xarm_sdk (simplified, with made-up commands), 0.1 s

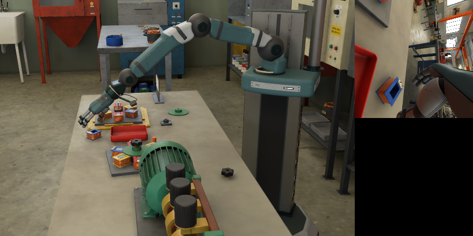R 534 -617 71, -13 -57 -81, 97 -24 0, 70, tips 15 4 124, 21 89 125, 4 89 125. Base. Camera 1937 386 681, -86 -38 -33, -40 92 -1
arm.set_servo_cartesian([533.8, -616.7, 71.3, 179.7, 35.5, 76.2])
arm.set_gripper_position(622)
arm.move_thumb(15.2, 3.8, 124.4)
arm.move_index(20.9, 88.8, 125.1)
arm.move_middle(4.3, 89.2, 125.5)
base.move(0.0, 0.0, 0.0)

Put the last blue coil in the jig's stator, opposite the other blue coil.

arm.set_servo_cartesian([534.3, -617.2, 71.1, 179.9, 35.6, 76.2])
arm.set_gripper_position(623)
arm.move_thumb(15.4, 3.8, 124.4)
arm.move_index(20.8, 89.3, 125.1)
arm.move_middle(4.3, 89.8, 125.5)
base.move(-11.6, -0.1, 1.4)
